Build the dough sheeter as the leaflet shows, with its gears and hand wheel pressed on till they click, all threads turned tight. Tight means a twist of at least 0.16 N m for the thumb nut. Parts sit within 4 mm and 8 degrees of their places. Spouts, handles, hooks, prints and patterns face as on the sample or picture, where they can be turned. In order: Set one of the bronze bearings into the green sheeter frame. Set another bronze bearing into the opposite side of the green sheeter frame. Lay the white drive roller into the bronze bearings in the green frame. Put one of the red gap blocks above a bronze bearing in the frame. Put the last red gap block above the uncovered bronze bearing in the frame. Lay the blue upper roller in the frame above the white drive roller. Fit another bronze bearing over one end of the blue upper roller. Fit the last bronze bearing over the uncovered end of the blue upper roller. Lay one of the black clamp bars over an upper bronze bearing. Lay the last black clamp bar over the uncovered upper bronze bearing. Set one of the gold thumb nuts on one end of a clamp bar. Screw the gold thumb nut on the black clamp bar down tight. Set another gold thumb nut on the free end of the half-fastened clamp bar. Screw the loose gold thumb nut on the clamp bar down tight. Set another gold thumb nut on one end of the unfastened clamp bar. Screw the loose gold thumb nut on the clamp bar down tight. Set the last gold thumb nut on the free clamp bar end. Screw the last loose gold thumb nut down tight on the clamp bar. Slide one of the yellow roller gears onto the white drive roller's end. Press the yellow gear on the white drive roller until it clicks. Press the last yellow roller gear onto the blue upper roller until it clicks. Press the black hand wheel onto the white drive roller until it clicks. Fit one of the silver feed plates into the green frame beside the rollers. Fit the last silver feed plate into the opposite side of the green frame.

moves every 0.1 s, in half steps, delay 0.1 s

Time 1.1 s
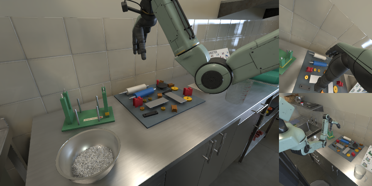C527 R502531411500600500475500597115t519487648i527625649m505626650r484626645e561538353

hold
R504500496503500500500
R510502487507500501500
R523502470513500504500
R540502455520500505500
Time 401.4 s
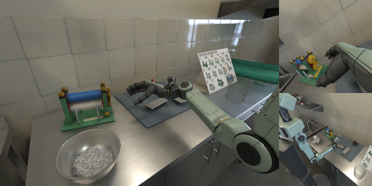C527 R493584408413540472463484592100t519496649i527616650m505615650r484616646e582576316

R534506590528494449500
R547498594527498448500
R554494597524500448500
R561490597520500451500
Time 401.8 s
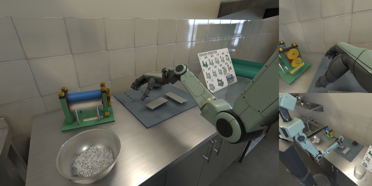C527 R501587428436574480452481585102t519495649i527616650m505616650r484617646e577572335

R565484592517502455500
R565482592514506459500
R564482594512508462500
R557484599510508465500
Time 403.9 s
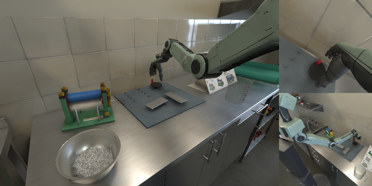C527 R532586490500600500452500588102t519495649i527616650m505616650r484617646e569539382

R500522500
R502538501500498500500
R502548501
R502550501
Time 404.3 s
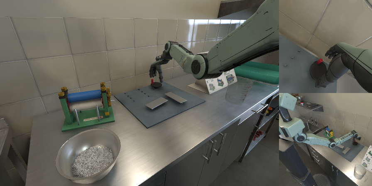C527 R532591490500600500451500587102t519495649i527616650m505616650r484617646e569539382

R500546500
R500534500
R498520499
R500508500
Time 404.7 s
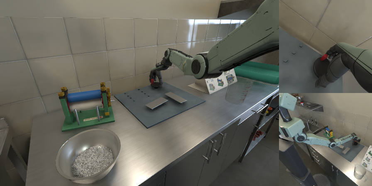C527 R532601490500600500451500587102t519495649i527616650m505616650r484617646e569539382

hold
hold
Ri500499500m500499500r500499500
Rt500503500i500496500m500496500r500496500
Rt500507500i500493500m500492500r500492500
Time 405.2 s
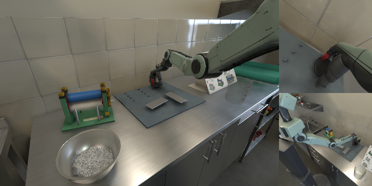C527 R533602491500600500451500587102t519495649i527616650m505616650r484617646e569539382

Rt500510500i500490500m500490500r500490500
Rt500509500i500490500m500490500r500490500
Rt500508500i500496500m500496500r500496500
Rt500498500i500501500m500500499r500496500
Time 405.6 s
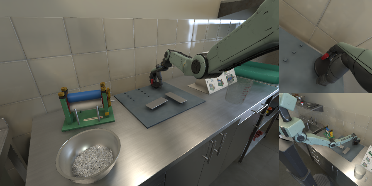C527 R533602491500600500451500587083t519504649i527606650m505606650r484606646e569539382

Rt501514500i500493500m500497499
Rt502530498i500483499m500491498
Rt503543494i500476498m500488498
Rt502540495m500487499
Rt502541493i499473497m501484498r500497500
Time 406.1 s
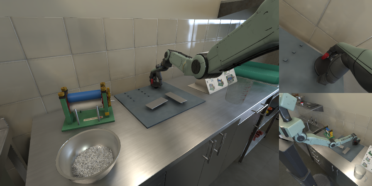C527 R533602491500600500451500587079t520507649i528606650m505605649r484602646e569539382

Rt502539494i499474498m501485498r500496500
Rt502537495i499475498
Rt502535496i499477499m501487499
Rt501532497i499479499
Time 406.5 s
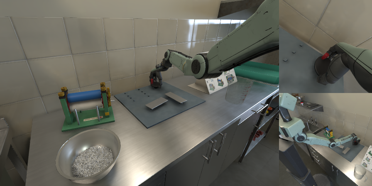C527 R532602491500600500451500587078t520507649i528605650m505605650r484599646e569539382

Rt501530497i499480499m500488499
Rt501529497i499481499
R501498498t501528498m500489499
hold
Rt501527498
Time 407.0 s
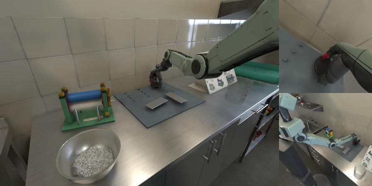C527 R533602490500600500451500587079t520507649i528606650m505605650r484599646e569539382

Rt501528498
Rt501531497i499480499m501488499
R500494500
R500484500
R500470500
R501452498
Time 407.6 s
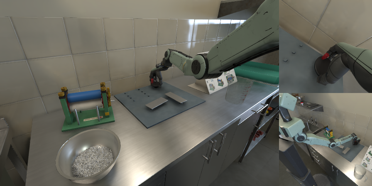C527 R533601491500600500451500587079t519507649i528605650m505605650r484599646e569539382

R495438494497502505500
R485436487490506510500
R470454474481514516500
R452480457472524526500
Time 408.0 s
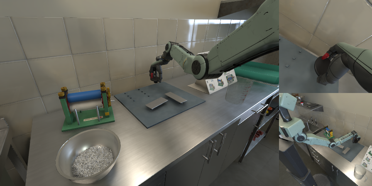C527 R531589489496600497453501588079t519507649i528605650m505605650r484598646e569539382

R442500447463530532500
R440504446460530533500t501530497i499481499m501489498
R443502445459530530500
R446500445456530528500t502529497
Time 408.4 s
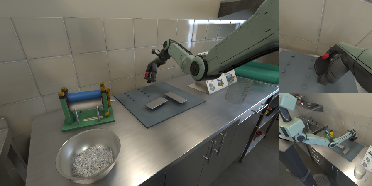C527 R518587478472593476470515594079t519507649i528605650m505605650r484598646e568540381

R449496444454530527500
R450494446454530524500
R452496447453530521500
R456494447453528518500t502528498i498482499m501489499
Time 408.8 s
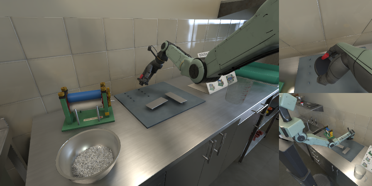C527 R506585464447573457487543589079t519507649i528605650m505605650r484598646e566542379

R459494447450528516500
R461494448449528513500t501527498
R464498447449526510500
R466500447447526509500
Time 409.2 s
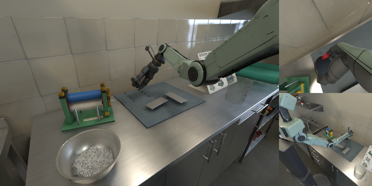C527 R495583452428547448498572569079t519507649i527605650m505605650r484598646e564544376

R469502447445524505500
R471502448446522501500
R474504450447522499500
R475506448445522498500
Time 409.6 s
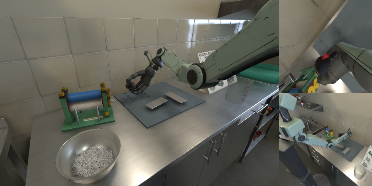C527 R487583441417523449505594534079t519507649i527605650m505605650r484598646e563546374

R478506448445520495500
R481508447444518493500
R485508448445518491500
R485508448446516489500
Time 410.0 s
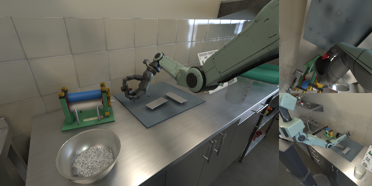C527 R482584429410506458510599491079t519507649i527605650m505605650r484598646e562548371

R486508446445514488500
R489508446444512485500
R493514451450508484500
R493524458460506487500
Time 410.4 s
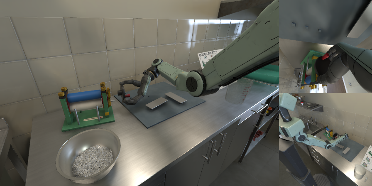C527 R479585418405499468516585450079t519507649i527605650m505605650r484598646e561551368

R494530471472504490500
R493528485486500495500
R495518497
hold
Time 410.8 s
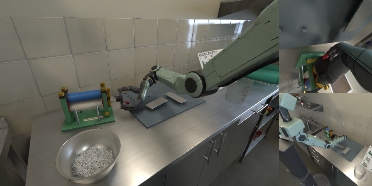C527 R477591411404500472520571432079t519507649i527605650m505605650r484598646e559551368

hold
hold
hold
R500500500502500501500
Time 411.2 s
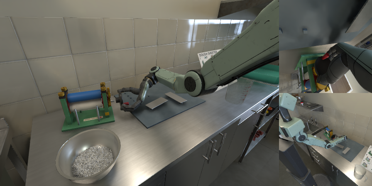C527 R477592411404500471520571432079t519507649i527605650m505605650r484598646e559550368

R498500499503498502500
R492500494
R486498492
R485498494
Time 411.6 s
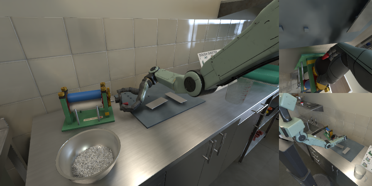C527 R476592411405499470520572433079t519507649i527605650m505605650r484598646e559550368

R486500495
hold
hold
R500498500
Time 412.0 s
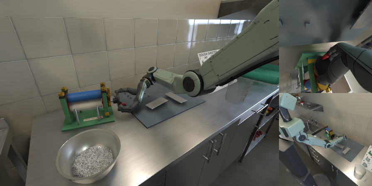C527 R473592410405499470520572433079t519507649i527605650m505605650r484598646e557550368

hold
hold
R491500499
R485500497
R482500495
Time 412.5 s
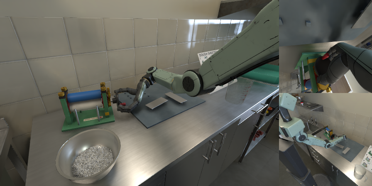C527 R472592410405499470520572433079t519507649i527605650m505605650r484598646e557550368

R483500493
R485498494
R482498495
R477500494
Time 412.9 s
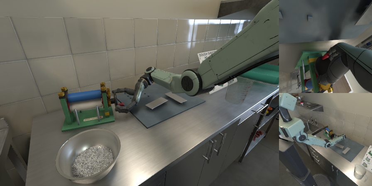C527 R470592409405499470520572433079t519507649i527605650m505605650r484598646e555549368

R474500492500500503500
R474500492t502526498i500483500m500490499
R474498492
R474498492t502525499i500484500
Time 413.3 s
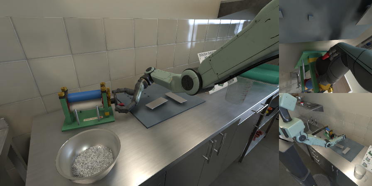C527 R470592409405499470520572433079t519507649i527605650m505604649r484598646e555549368

hold
Rt501524499i500484500m501491500
R480500493
R486500495
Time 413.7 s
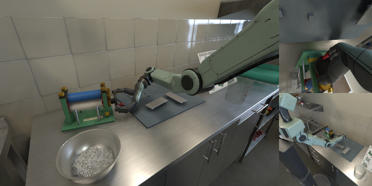C527 R470592409405499470520572434079t519507649i528605650m505605649r484598646e555549368

R495500497
R504500501
R509500501t501525498
R512500504
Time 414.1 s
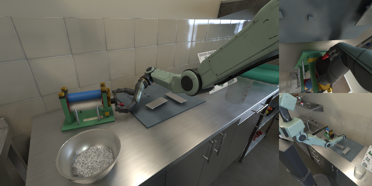C527 R470592409405499470520572434079t520507649i528605650m505605650r484598646e556549368

R514500505t501527498
hold
hold
R502500501500502500500
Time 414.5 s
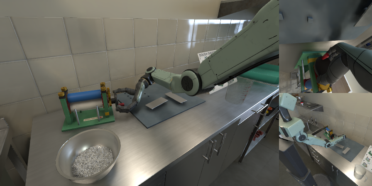C527 R471592409405499469520572434079t520507649i528605650m505605650r484598646e556549368

R496500499
R494500498i499483499m500490498
hold
hold
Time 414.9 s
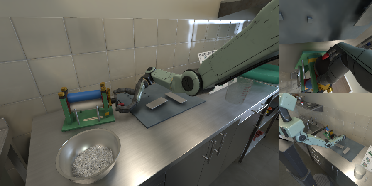C527 R471592409405499470520572434079t520507649i528605650m505605650r484598646e556549368

R500500500t501520499i499488500m500493499
Rt500507500i500496500m500497500
Rt500499500i500501500m500501500
Rr500501500
R500500500i500501500m500501500r500502500
Rt500499500m500501500
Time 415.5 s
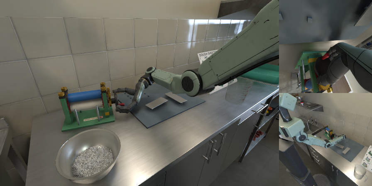C527 R471592409404499470520572434083t520504649i528607650m504606650r484600646e556550367

Rt500498500i500503500m500503500r500504500
Rt500494500i500507500m501508500r500509500
Rt500494500i500507500r500513500
Ri500504500r500511500
hold
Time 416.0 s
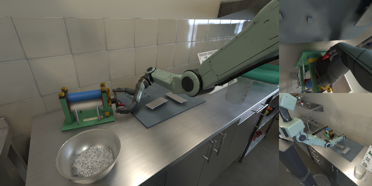C527 R471592409404499470519572434096t519499649i528614650m505614650r484611646e556550367

hold
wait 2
R506500502
R514500505
R524500507
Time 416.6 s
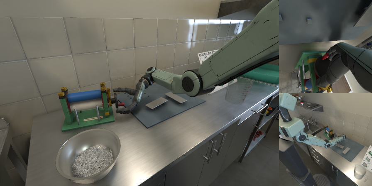C527 R471592410404499471519572434098t519498649i528615650m505614650r484614646e556550367

R532500510
R527500507
R517500504
R508500503
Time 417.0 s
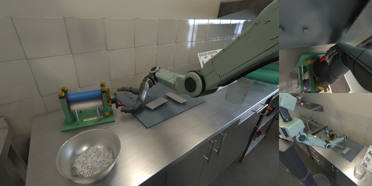C527 R477592411404499471519572434098t519498649i528615650m505614650r484614646e559551368

hold
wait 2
Rt500495500i499507498m500503500r500501499
Rt499481495i500521491m500514495r500509497
Rt499470488i500532483m500526489r500520492
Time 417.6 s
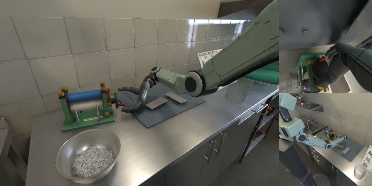C527 R478592412404499471519572434100t519497649i528616649m505615650r484614646e560551368

Rt502466479i500531480m500533481r500530485
Rt499477483i500518487m500523486r500529483
Rt500487487i500511491m500513490
Rt501490491i501508494m500508494r500511492
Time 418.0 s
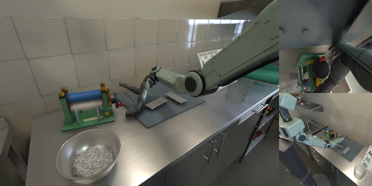C527 R478592412404498471519572434115t519466635i527649631m505648633r484644632e560551368

Rt501497496i501508494r500506495
Ri502507494
R503504500500498500500
Ri503506495
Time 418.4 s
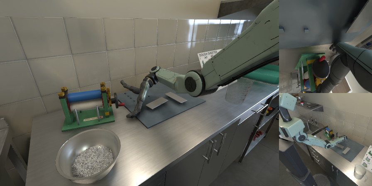C527 R477592412404499471519572433115t519456626i526654627m505655627r484656623e559550368

Ri503505496
R506502502503500502500t500504503i502498503m500496504r500496504
R508496506509498504500t500506504i502496505m500495505r500495505
R511486515520496509500m500495505r500495505
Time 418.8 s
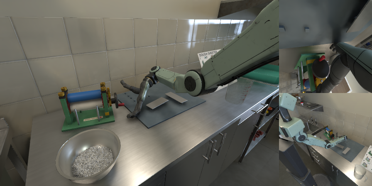C527 R478591412405498470520572434115t519457626i526655626m505655628r484655623e559550368

R514472522531492515500t500504505i501495505m500495505r500495505
R519464525540490516500t500503505i500495505m500495504r500496504
R525458527548488519500t500503505
R529458525552486520500t500505502i500495502m500497501
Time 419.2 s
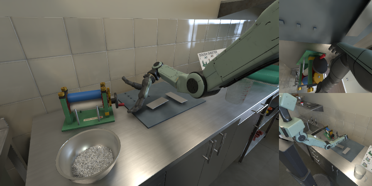C527 R481586416406497465515586452115t519463632i528649633m505648634r484649630e562552367

R532462525553486518500t500500499i500499500m500500501
R533470523552486517500t500501500i500498501m500499500
R535474520553486515500t500505503i500496502m500498501
R536478518554484511500t500510506i500493504m500496501
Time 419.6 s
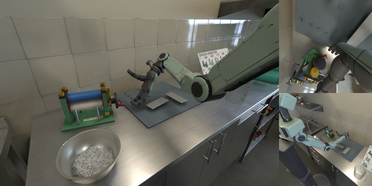C527 R488578421411501454506600492115t520465634i527645635m505646636r484648631e566555365

R537484516553484508500t500498499i500502499m500501500
R538490515553482508500t500495498
R541498514553482505500m500503499
R545502517553482501500
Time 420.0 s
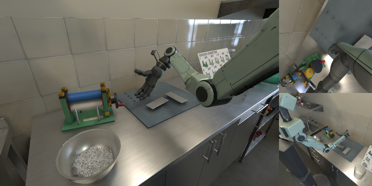C527 R497575424417516446497594533115t519468636i527644636m505645636r484648631e570558361

R546510515553480498500
R546516515552478495500
R547522516552478492500
R552526517552478488500
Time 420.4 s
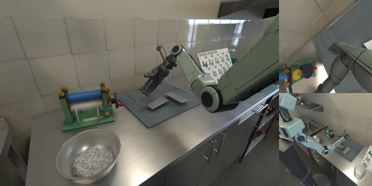C527 R507578428426540446490573567115t520465635i527646635m505646636r484648631e574562357

R555532516550478484500
R556534517547476482500
R559532517547474479500
R563530518546474476500
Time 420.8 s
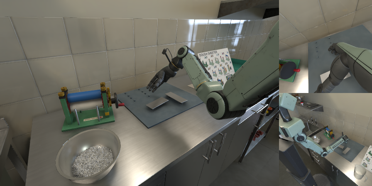C527 R520586432441567455483544588115t520465635i527646635m505647636r484648631e577565351

R565530516544474472500
R566526517542474471500
R570522515539474469500
R570518515539472466500
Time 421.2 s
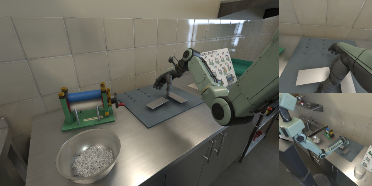C527 R536593437465589472470517594115t520465635i527646635m505647636r484648631e580568346

R571518513536472462500
R568514514533476464500
R561508511526480470500
R546504508518484474500
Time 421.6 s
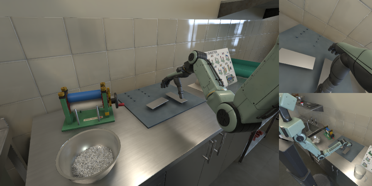C527 R553597441493600494454502589115t520465635i527646635m505647636r484648631e582570340

R529504503513490482500
R513502502506494492500
R504500501
hold
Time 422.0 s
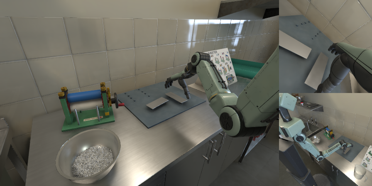C527 R560598443507600505446500584115t520465635i527646635m505647636r484648631e583571337

hold
R502508501
R504516501
R503526500
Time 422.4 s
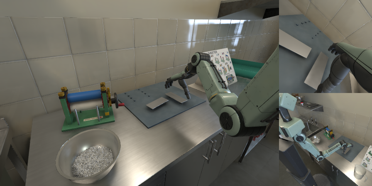C527 R561599443507600505446500584115t520465635i527646635m505647636r484648631e583571337

R502530501
R500526500
R501518498
R501508498
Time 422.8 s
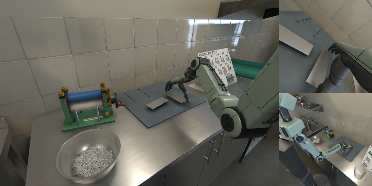C527 R561605443507600504446500584115t520465635i527646635m505647636r484648631e583572336

R500502500
hold
Rt500504502i500497503m500497503r500496503
Rt500507504i500493506m500493506r500492506
Rt500510506i500490508m500490508r500490508
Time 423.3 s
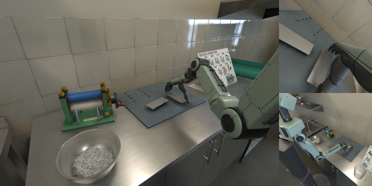C527 R561606443507600504446500584115t520466635i527646635m505646636r484647632e583572335

Rt500509506i500489508m500489508r500489508
Ri500494504m500494504r500495504
Rt500499500i500497501m500499500r500495503
Rt500505501i500491503m500496500r500495503
